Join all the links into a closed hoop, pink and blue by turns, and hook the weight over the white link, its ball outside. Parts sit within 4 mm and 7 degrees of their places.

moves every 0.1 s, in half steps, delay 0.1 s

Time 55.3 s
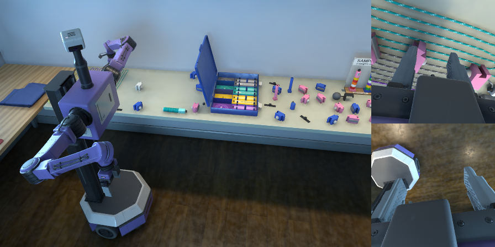C541 R406766458500600500482500402094e326739459 L333805780500600499483499401049e384729720

L455500529502532499500
hold
hold
hold
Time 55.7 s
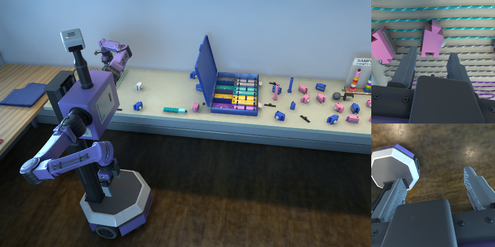C541 R406766458500600500482500402094e326739459 L326805785500600500464500407049e378737721

hold
L499528503
L499554503
L499572503
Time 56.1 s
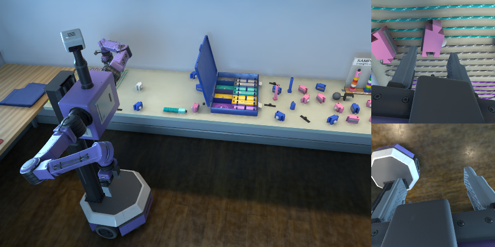C541 R406766457500600500482500402094e326739459 L326807786500600500464500407049e378738722

L501568502
L501548502
hold
hold
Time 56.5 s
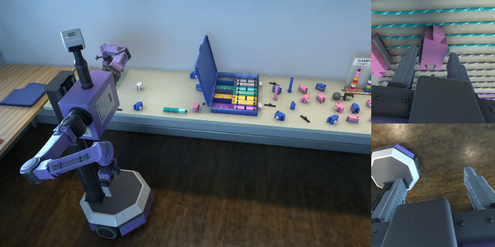C541 R406766458500600500482500402094e326739459 L326818786500600500464500407049e375741722

hold
hold
L500500500500500500460
L500500500500500500460
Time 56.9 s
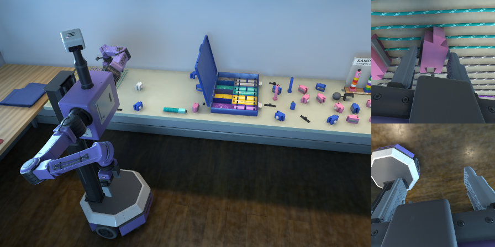C541 R406766458500600500482500402094e326739459 L326818786500600500464500407038e375741722

L500500500500500500462
hold
L500494500
L500466500
L506434498501496502500
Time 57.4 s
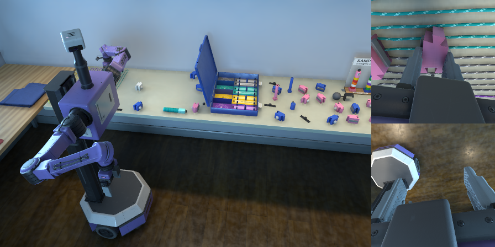C541 R406766458500600500482500402094e326739459 L326817786500600500464500407034e376741722

L535412484501482502500
L571410467500464500500
L612434446499444498500e610392462
L642462430497428499500
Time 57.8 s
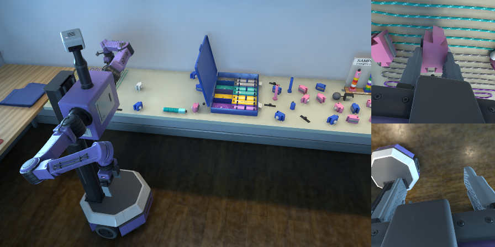C541 R406766458500600500482500402094e326739459 L335803782500600502480502402034e387727719

L660484421496420500500
L667492418496418500500
L667494418497418499500e610434410
L667494418497418499500e604448404
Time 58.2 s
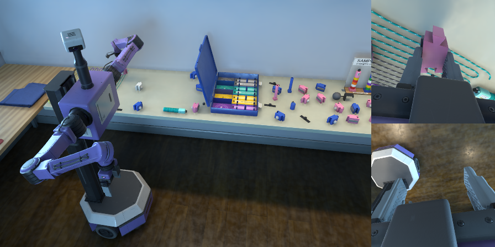C541 R406766458500600500482500402094e326739459 L361801770500600501526501403034e407713707

L665494416497416499500e595458399
L660494421497418499500e584466397
L638494430497428499500e566474407
L611496444497444499500
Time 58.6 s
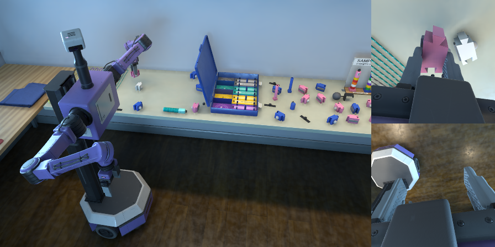C541 R406766458500600500482500402094e326739459 L387799757500600501566501425034e422707690

L570498465499464498500
hold
hold
L502500499500498500500
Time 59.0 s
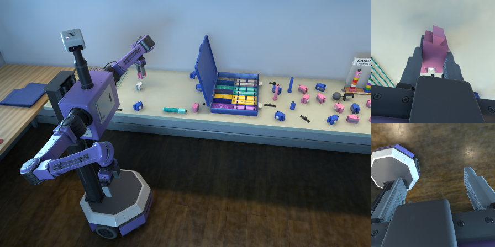C541 R406766458500600500482500402094e326739459 L395799753500600500576500436034e425705684

hold
hold
L501522497
L501544497
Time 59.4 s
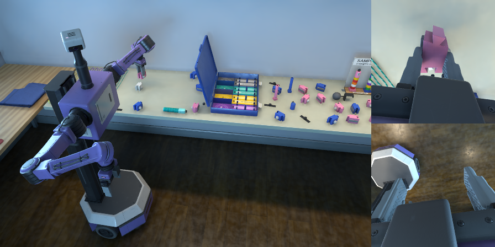C541 R406766457500600500482500402094e326739459 L396800753500600500577500436034e425706684

L500554500500502500500
L500550500
L500548500
L500550500500500500500e502526516
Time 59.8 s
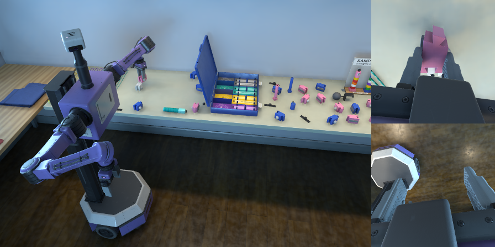C541 R406766458500600500482500402094e326739459 L396808753500600500576500435034e425709688

L499554498e501530519
L500554500e501530519
L500540500
L500522500
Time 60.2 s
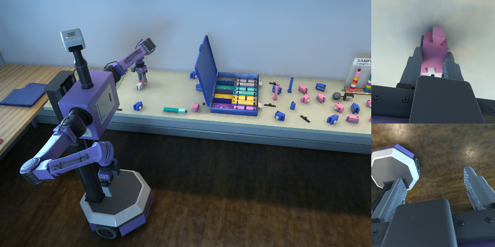C541 R406766458500600500482500402094e326739459 L396817753500600500576500435034e425713691

hold
hold
hold
hold
L500500500500500500515
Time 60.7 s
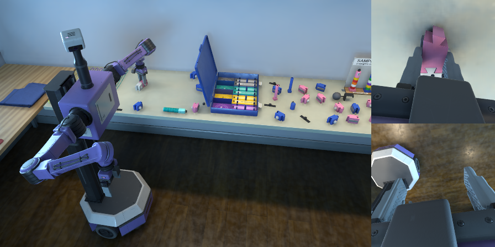C541 R406766457500600500482500402094e326738459 L396818752500600500576500435034e425714691

hold
hold
hold
L498482501
L496450501
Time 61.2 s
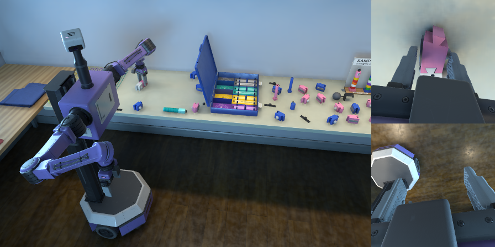C541 R406766458500600500482500402094e326738459 L396818752500600500576500435049e425714691

L470430516
L428434540e470486527
L382454565e447510567
L353476581e428526589
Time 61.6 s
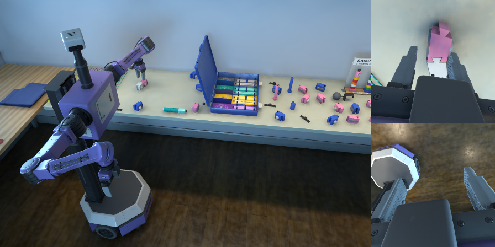C541 R406767457500600500482500402094e326739459 L389808756500600500576500435049e421711694

L341490588e412538598
L339496586e403546595
L338496585e394558590
L338496585
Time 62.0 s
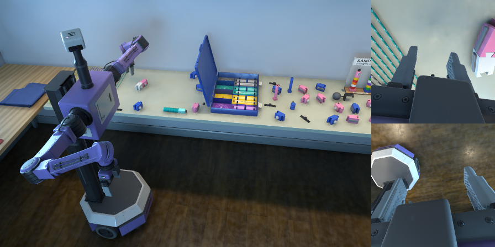C541 R406766458500600500482500402094e326739459 L364806770500600500576500435049e406718709

L353498579
L374500568
L412500548
L450500526
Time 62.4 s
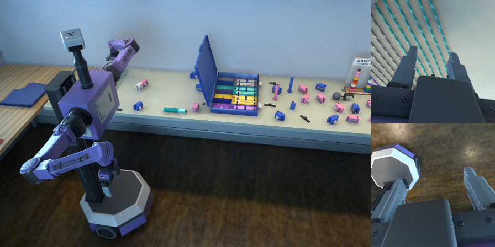C541 R406766458500600500482500402094e326739459 L340805782500600499576499435049e388729719

hold
hold
hold
L501500502
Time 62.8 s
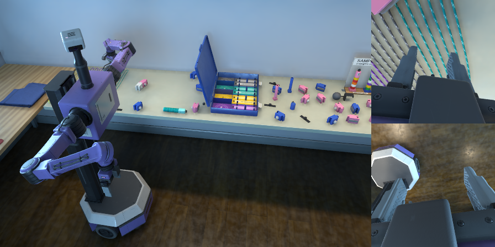C541 R406766457500600500482500402094e326739459 L336805784500600500576500435049e386731720

hold
B506500500
B516500500
B528500500
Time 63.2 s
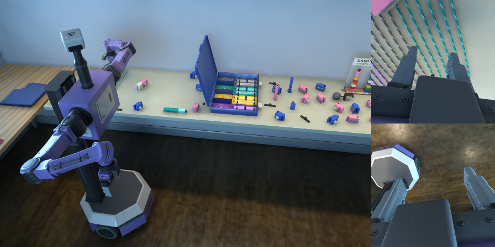C541 R407766457501600500482500402094e329739458 L338805784500600500576500435049e389731719

B539500500
B549500500
B556500501
B562500501
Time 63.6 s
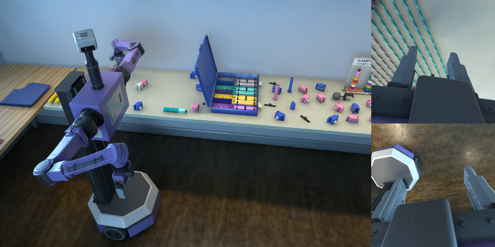C541 R427766454500600500482500402094e348739455 L358805781500600500576500435049e408731716

B566500500
B568500500
B568500500
B565500501
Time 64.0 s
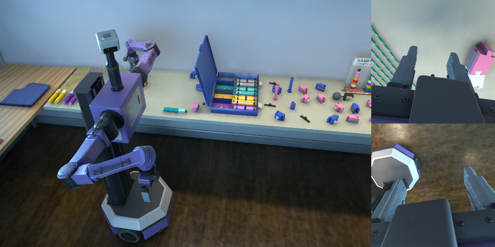C541 R456766448500600500482500402094e376739449 L386805775500600500576500435049e435731711

B560500500
B553500500
B545500500
B536500500
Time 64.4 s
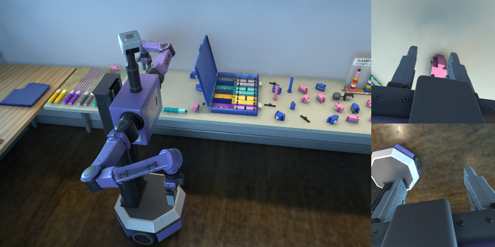C541 R479767444500600500482500402094e399739445 L408805771500600500576500435049e458731707

B525500500
B513500500
hold
hold
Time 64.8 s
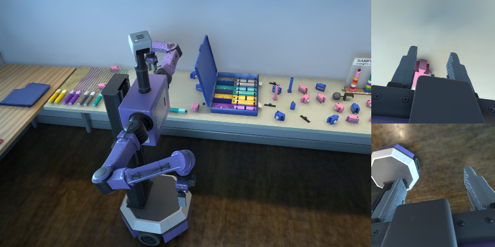C541 R485767443500600500482500402094e406739444 L415805770500600500576501435049e465731705

hold
hold
hold
hold
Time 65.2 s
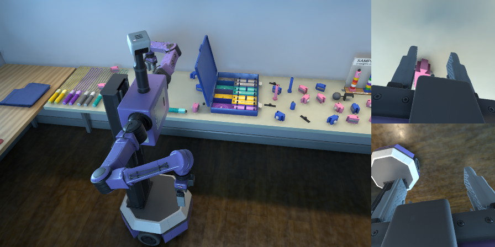C541 R485766443500600500482500402094e405739444 L415805770500600500576500435049e465731705

hold
hold
hold
L506500500
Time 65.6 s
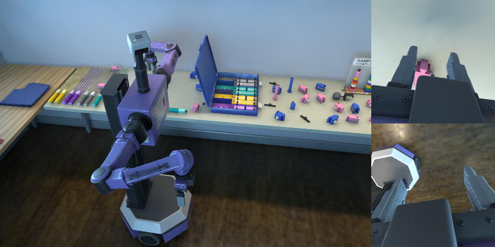C541 R485766443500600500482500402094e405739444 L415805770500600500576500435049e465731705

L530500501
L562500503500498500500
L601500505500496500500
L631500505
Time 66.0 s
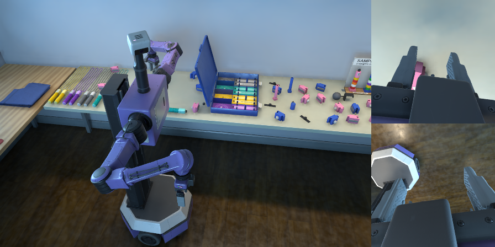C541 R485766443500600500482500402094e405739444 L423805771500600500577500436049e469728704

L654500507500496500500
L662500506500496500500
L666500506500494500500
L666500506
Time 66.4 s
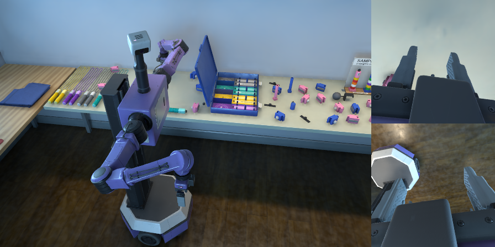C541 R485766443500600500482500402094e405739444 L448806772500600500579501438049e479721699

L666500506500494500500e548496474
L665498507e542504477
L662500506499496498500e536514481
L655500505499496498500
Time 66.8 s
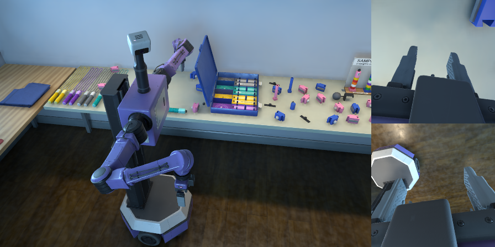C541 R485766443500600500482500402094e405739444 L475805773499600500580501440049e486721695

L633500505499496498500
L605500503
L565500502
L533500502500498500500
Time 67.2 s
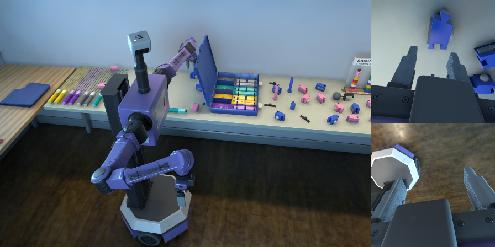C541 R485766443500600500482500402094e405739444 L495806774500600500581500442049e489725694

hold
hold
hold
hold
L501526508
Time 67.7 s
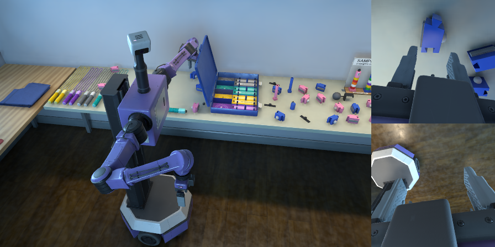C541 R485766443500600500482500402094e405739444 L496806774499600500582500442049e489725694

L502550514
L502568516
L501568513
L500548506
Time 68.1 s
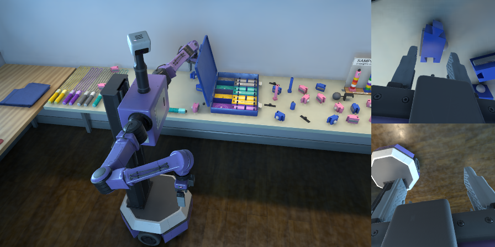C541 R485766443500600500482500402094e405739444 L497815776499600500582501442049e485732698

hold
hold
hold
hold
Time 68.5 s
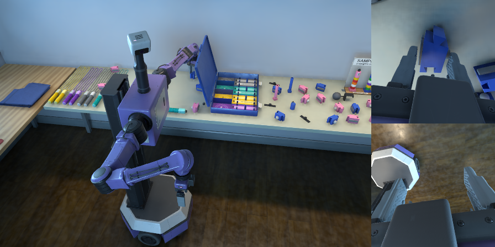C541 R485766443500600500482500402094e405739444 L496818776499600500582501442049e484735698

hold
L500500500499500498460
L500498500499500498460
L500498500500500500465
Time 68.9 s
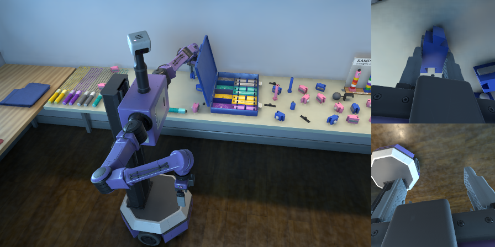C541 R485766443500600500482500402094e405739444 L496818776500600500582500442034e484734698

hold
L500482500
L500450500
L479422496500502500500
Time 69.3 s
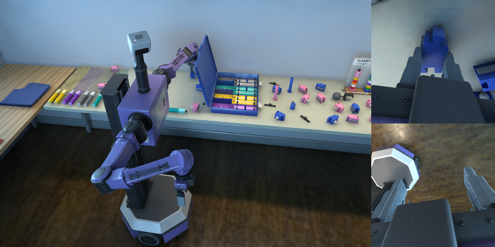C541 R485766443500600500482500402094e405739444 L497815776500600500582500442034e485733698

L442408491500508500500e519428477
L396420483500514500500e514426477
L358448479500518500500e500438485
L334474474500520500500e489454494
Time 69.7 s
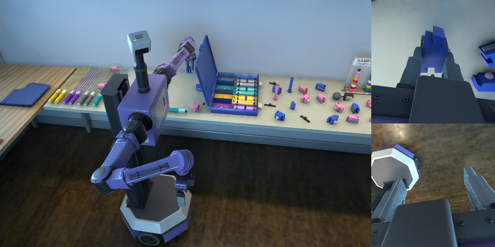C541 R485766443500600500482500402094e405738444 L483802774500600500578500437034e487721695

L323488472500522500500e478470505
L320492471500524500500e470482512
L320494471501524502500e464492519
L322494470499524503500e458504523
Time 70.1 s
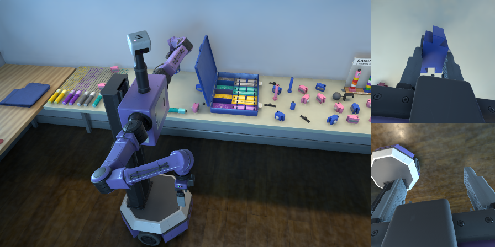C541 R485766443500600500482500402094e405739444 L454801770501600500569500428034e482717696

L322494470499524503500
L322494470499524503500
L323494472500524500500
L339494474500522500500
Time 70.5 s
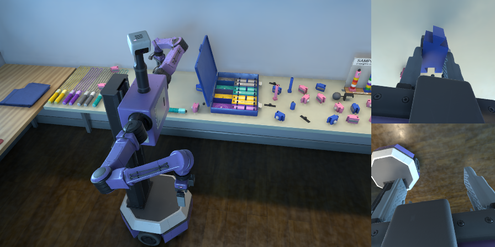C541 R485766443500600500482500402094e405739444 L425800765500600500559500419034e473720701

L364496477500518500500
L405498482501512502500
L446498489
hold
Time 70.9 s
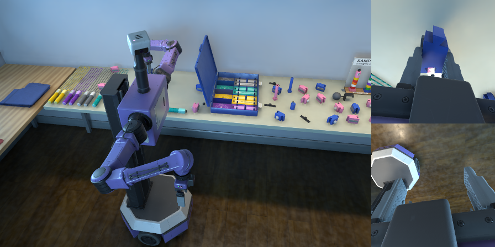C541 R485766443500600500482500402094e405739444 L406799761501600500552500415034e465726705

hold
hold
hold
L499524503
L499544503500498500500
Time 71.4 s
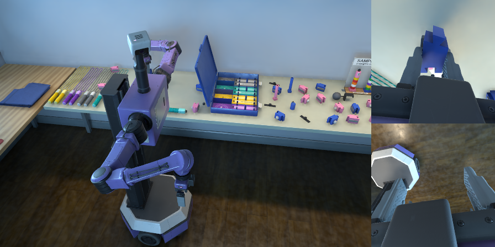C541 R485766443500600500482500402094e405739444 L406799761500600500552500414034e465726705

L498556501
L501552502
L500548500
L500550500
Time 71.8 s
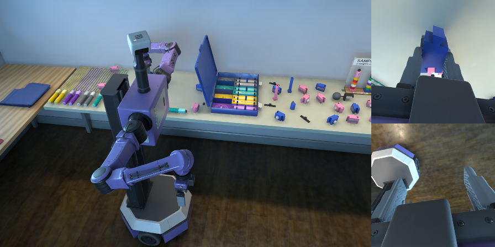C541 R485766443500600500482500402094e405739444 L405807762500600500552500415034e463729706

L500554500
L500556500
L499542498
hold
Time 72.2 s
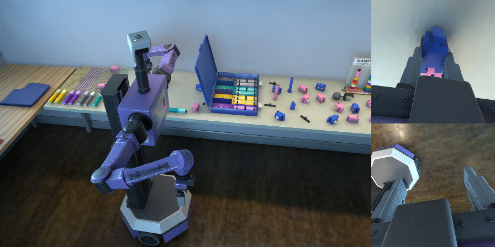C541 R485766443500600500482500402094e405739444 L405816762500600500552500415034e461733706

hold
hold
hold
hold
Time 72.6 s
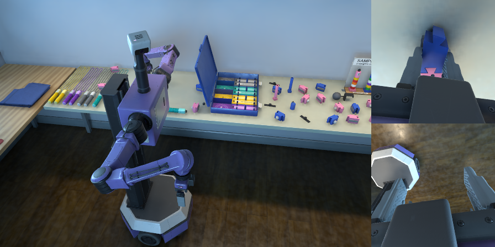C541 R485766443500600500482500402094e405739444 L405818761500600500553500415034e461733706

L500500500500500500515
hold
hold
hold
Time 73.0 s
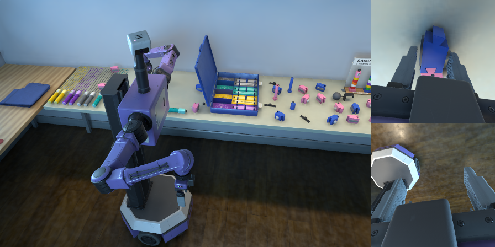C541 R485766443500600500482500402094e405739444 L405818761500600500552500415049e461733706

L500486500
L500462500
L496440500
L491428499500498500500
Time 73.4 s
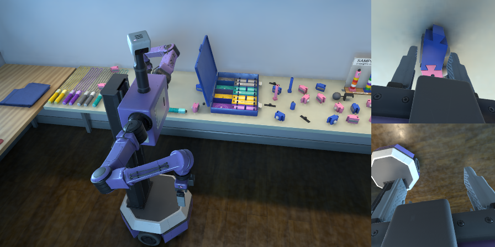C541 R485766443500600500482500402094e405739444 L405813762500600500552500415049e462731706

L490438497
L493462499
hold
hold
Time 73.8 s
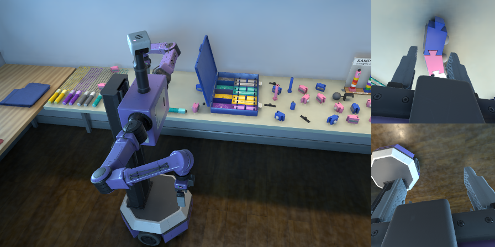C541 R485766443500600500482500402094e405739444 L404806761500600500553500415049e463729706

hold
hold
B499500500
B492500500
B480500500
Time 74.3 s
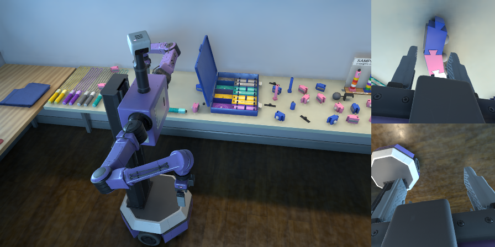C541 R485766443500600500482500402094e404739444 L404805761500600500553500415049e462729706

B465500499
B453500499
B443500499
L496500501 B439500499
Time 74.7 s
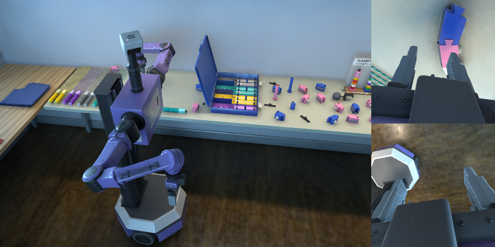C541 R469766446500600500482500402094e386739448 L389805764500600500553500415049e445729709

B439500499
B443500499
B450500499
B461500499
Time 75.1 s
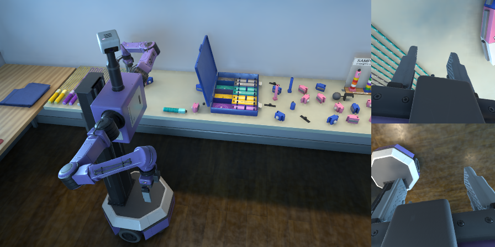C541 R443766450500600500482500402094e362739452 L364806769500600500553500415049e421730713

B474500499
hold
hold
hold
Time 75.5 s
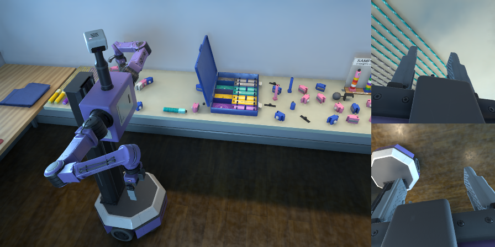C541 R434766452501600500481500402094e355739453 L355806771501600500553500415049e415730714

hold
hold
hold
hold
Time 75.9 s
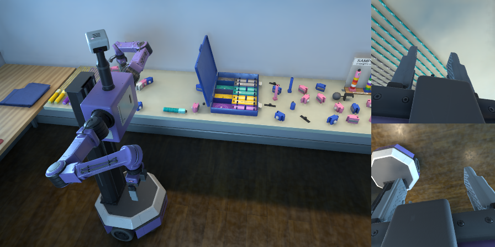C541 R435766452500600500481500402094e355739453 L356805771500600500553500415049e415730714

hold
hold
hold
hold
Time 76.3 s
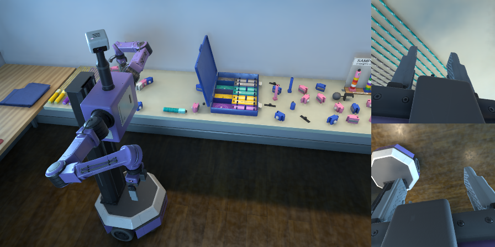C541 R435766452500600500481500402094e355739453 L356805771500600500553500415049e415730714

L528500517500520500500
L563500533500542500500
L606500548500572500500
L636500549500594500500
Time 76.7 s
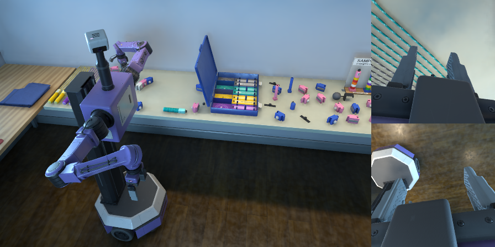C541 R435766452500600500481500402094e355739453 L362806774500600500541500409049e417728714

L658498527500608500500
L665496498500612500500
L664496458500608500500
L658498428500600500500
